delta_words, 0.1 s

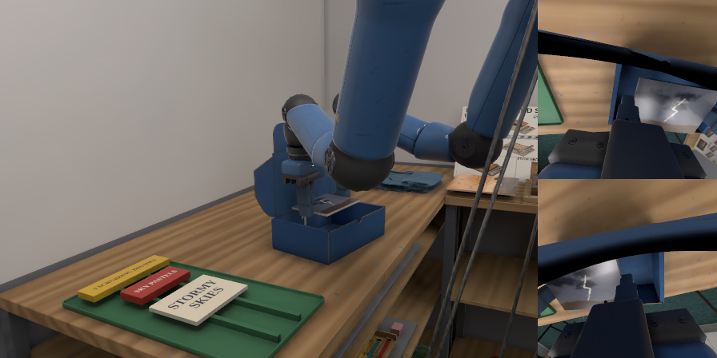R 179 289 1101, -5 100 -6, 66 8 74, 0. L 76 290 984, 5 100 5, 66 -7 75, 0. Base. Camera 394, -1 21 98, 100 3 0

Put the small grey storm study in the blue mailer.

R right 6 away 14 tipaway 0 L right 9 up 1 away 20 tipaway 1 tipright 1 B500500500
